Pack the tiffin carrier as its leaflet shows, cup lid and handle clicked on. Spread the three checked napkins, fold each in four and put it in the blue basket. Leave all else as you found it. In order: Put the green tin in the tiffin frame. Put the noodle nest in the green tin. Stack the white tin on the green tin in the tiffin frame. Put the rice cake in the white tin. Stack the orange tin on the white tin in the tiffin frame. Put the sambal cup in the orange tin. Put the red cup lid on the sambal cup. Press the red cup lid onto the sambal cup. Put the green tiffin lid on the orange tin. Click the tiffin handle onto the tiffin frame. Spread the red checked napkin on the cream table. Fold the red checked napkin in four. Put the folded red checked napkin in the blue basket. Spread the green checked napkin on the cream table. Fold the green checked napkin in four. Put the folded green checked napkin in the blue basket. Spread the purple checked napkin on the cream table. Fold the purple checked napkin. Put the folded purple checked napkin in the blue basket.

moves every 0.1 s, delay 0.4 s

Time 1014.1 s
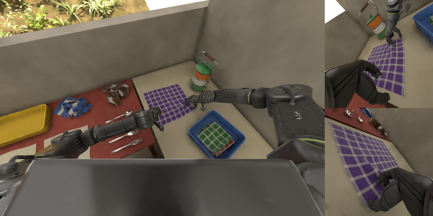C560 R546669353501600498420502560043t513512605i520568605m505568605r491534555l482533550e594573296 L487647318499600500464499407045t513490604i520432605m505432605r492466555l482467550e407609273 E500560

R500501500506495508500
R499503499
R499503499
R499503499
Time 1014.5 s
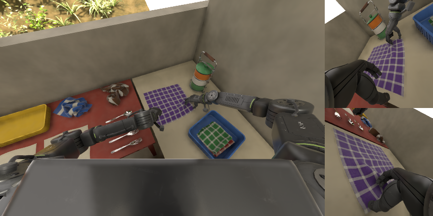C560 R545668354491599505416489554044t513511605i520568605m505568605r492534556l482533550e596582288 L487647318499600500464499407045t513490604i520432605m505432605r492466555l482467550e406609273 E500560

hold
hold
hold
hold
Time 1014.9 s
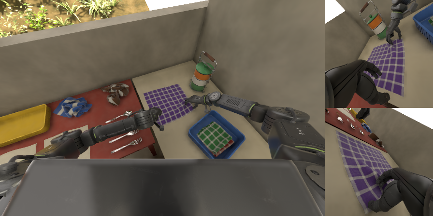C560 R545669354486599508415484551044t513511605i520568605m505568605r492534556l482533550e596586286 L487647318499600500464499407045t513490604i520432605m505432605r492466555l482467550e406609274 E500560

Rt499500500
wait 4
R500500498
R502500496
R503501494
R504501492
R505501492
R505501491t501497500
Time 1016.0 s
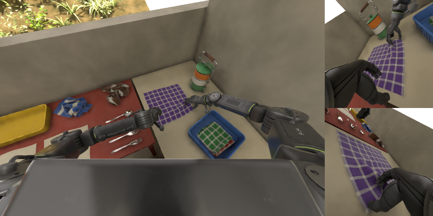C560 R545669354486599508416484551043t512512604i520568605m505568605r492534556l482533550e596586286 L487647319499600500464499407045t513490604i520432605m505432605r492466555l482467550e407609274 E500560

R505501491
R505502491
R505502492t502496500
R505502492t502495501
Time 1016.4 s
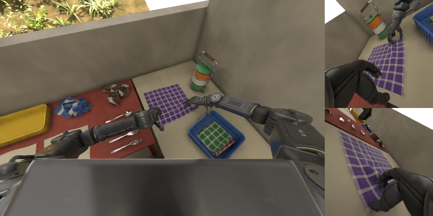C560 R547669352486599508416484551042t512513604i520568605m505568605r492534556l482533550e598586284 L487647318499600500464499407045t513490604i520432605m505432605r492466555l482467550e407609274 E500560

R505502491t502494501
R505502491
R505502491t502493501
R506502491
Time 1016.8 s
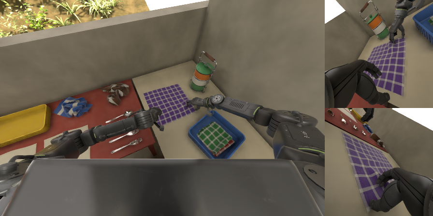C560 R548670349486599508416484551041t512514604i520568605m505568605r492534556l482533550e600586282 L487647319499600500464499407045t513490604i520432605m505432605r492466555l482467550e407609274 E500560

R506503490t502493500
R506503490t502493500
R504503492t502492500
R503502494
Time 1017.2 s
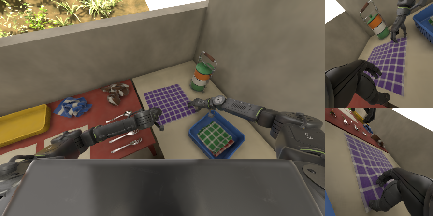C560 R550669347486599508416484551042t512513605i520568605m505568605r492534556l482533550e602585280 L487647319499600500464499407045t513490604i520432605m505432605r492466555l482467550e407609274 E500560

Rt501491500
hold
R500502498t501492500
hold
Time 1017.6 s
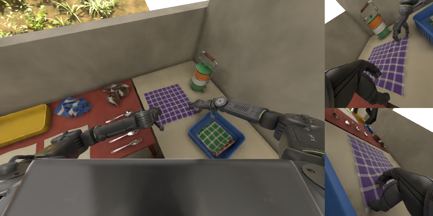C560 R552669345486599508415484551042t513512604i520568605m505568605r492534556l482533550e603585279 L487647319499600500464499407045t513490604i520432605m505432605r492466555l482467550e407609274 E500560

hold
R500498498499498499500t501493500i500501500m500501500 L503507501500501499500
R499494499499497498500 L507514504500502499500
R499490499498496497500 L510520505500503499500
R499488499498496496500t499502500 L510521505501503500500
R499490498498496496500t499505500 L507521504501503500500
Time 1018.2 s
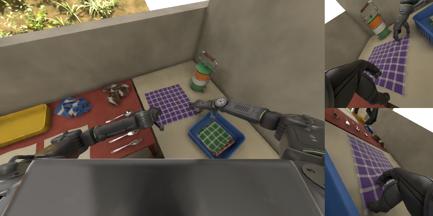C560 R552669345486599508415484551045t513510604i520568605m505568605r492534556l482533550e603585279 L487647319499600500464500407045t513490604i520432605m505432605r492466555l482467550e407609274 E500560

R499494497498496495500t499506500 L505520503
R499497497498496495500 L503519502500502499500
R499498496497497495500 L503519502500502499500
R499497496497497495500 L502520502
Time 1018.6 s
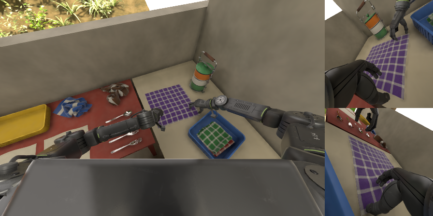C560 R551667344490599505413488547051t513505604i520568605m506568605r492534556l482533550e604581280 L490653320500600500461500408045t513490604i520432605m505432605r492466555l482467550e409610273 E500560

R499497496497497495500 L502519501501502500500
L501513500
hold
hold
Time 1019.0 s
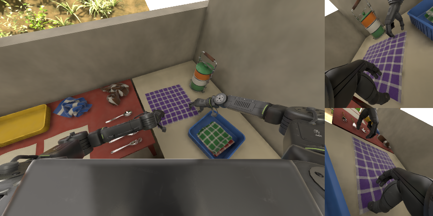C560 R552666343495600502410494544046t513510604i520568605m506568605r492534556l482533550e604578283 L492660322500600500459500409045t513490604i520432605m505432605r492466555l482467550e411612273 E500560

L500500499
hold
hold
hold
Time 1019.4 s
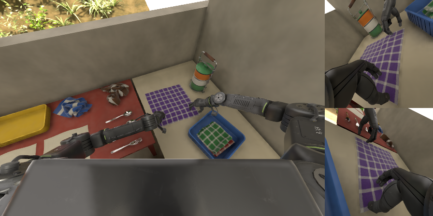C560 R552665343499600500409499542046t513510604i520568605m506568605r492534556l482533550e603577284 L492665322500600501458501409045t513490604i520432605m505432605r492466555l482467550e412612272 E500560

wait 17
R499497499 L499497499e499496503
R499490499e499490502 L499491499e499489503
R499482499e499482502 L499482499e499481503
R499474499e500475501 L499475499e500476502
R500472499e500474501 L499472499e500474501
R500475499e498476501 L499475499e501474500
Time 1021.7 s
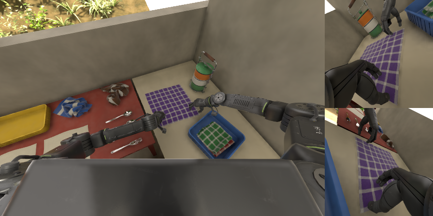C560 R552665343499600500409499542046t513510604i520568605m506568605r492534556l482533550e603577284 L492664322500600501458501409045t513490604i520432605m505432605r492466555l482467550e412612272 E500560

R500483499e498484501 L499484499e501481500
Le501490500
hold
hold
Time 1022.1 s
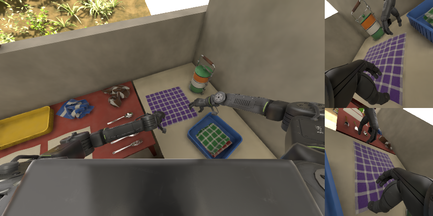C560 R552665343499600500409499542046t513510604i520568605m506568605r492534556l482533550e604576284 L492664322500600501458501409045t513490604i520432605m505432605r492466555l482467550e412612273 E500560

R497500506500505500500 L496499506500496500500
R494500513500510500500 L493500512500492500500
R492501519500514499500 L491502517500489500500
R492501520500516499500 L489503519500488500500
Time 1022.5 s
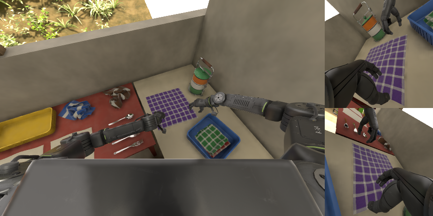C560 R552665343499600500409499542046t513510604i520568605m506568605r492534556l482533550e603577284 L492665322500600501458501409045t513490604i520432605m505432605r492466555l482467550e412612273 E500560

R492501520500516499500 L489502519500487500500
R493501520501517499500 L489502519500487500500
R492501520501517499500e481486524 L490502519500487500500
R492502520500516499500e476482528 L489503519500488500500
